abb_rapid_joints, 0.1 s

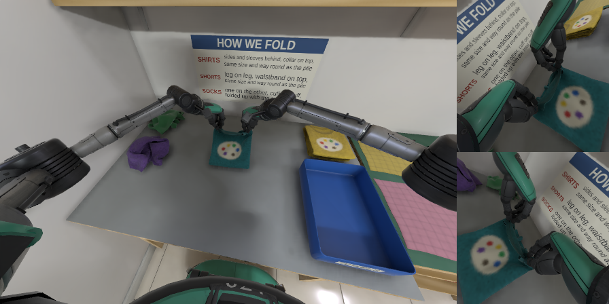R joints 80 25 -85 78 61 -45 24, 618 11 129, 9 6 -99, 80 59 11, 0, tips 17 45 124, 22 58 126, 4 58 126, -12 53 121, -28 54 109. L joints 63 42 -60 85 65 -52 1, 617 142 129, 8 -6 -99, -81 58 -10, 0, tips 16 -47 123, 20 -62 125, 4 -59 125, -12 -55 122, -27 -57 109. Torso joints 272. Base. Head 9 43. Camera 123 13 544, 65 11 -75, 15 -99 -1
T_ROB_R: MoveAbsJ [80.4,25.0,-85.0,78.1,60.6,-44.9,23.7], vmax, fine, tool0;
T_ROB_R: g_MoveTo 0.0;
T_ROB_R: Set_thumb [16.5,45.4,123.8];
T_ROB_R: Set_index [22.2,58.4,125.5];
T_ROB_R: Set_middle [4.2,58.3,125.6];
T_ROB_R: Set_ring [-12.4,52.5,121.2];
T_ROB_R: Set_little [-27.7,54.5,109.5];
T_ROB_L: MoveAbsJ [63.3,41.9,-60.3,85.2,65.4,-51.6,0.9], vmax, fine, tool0;
T_ROB_L: g_MoveTo 0.0;
T_ROB_L: Set_thumb [15.8,-47.5,123.0];
T_ROB_L: Set_index [20.0,-61.8,124.8];
T_ROB_L: Set_middle [4.4,-58.9,124.8];
T_ROB_L: Set_ring [-12.4,-55.3,121.9];
T_ROB_L: Set_little [-27.5,-57.3,109.1];
Set_torso [271.9];
Set_base [0.0,0.0,0.0];
Set_head [8.7,43.0];

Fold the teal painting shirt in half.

T_ROB_R: MoveAbsJ [78.1,21.8,-85.1,70.7,60.3,-40.6,21.0], vmax, fine, tool0;
T_ROB_R: Set_thumb [19.3,74.9,107.7];
T_ROB_R: Set_index [20.2,40.9,118.4];
T_ROB_R: Set_middle [4.6,48.7,121.2];
T_ROB_R: Set_ring [-12.4,52.6,121.2];
T_ROB_R: Set_little [-27.5,55.0,109.2];
T_ROB_L: MoveAbsJ [62.5,38.0,-60.7,77.8,65.2,-47.8,-2.6], vmax, fine, tool0;
T_ROB_L: Set_thumb [19.1,-74.3,108.3];
T_ROB_L: Set_index [19.8,-45.6,119.1];
T_ROB_L: Set_middle [4.7,-50.7,121.3];
T_ROB_L: Set_ring [-12.4,-55.4,121.9];
T_ROB_L: Set_little [-27.6,-57.7,109.1];
Set_base [-0.1,0.0,0.0];
Set_head [8.5,43.0];
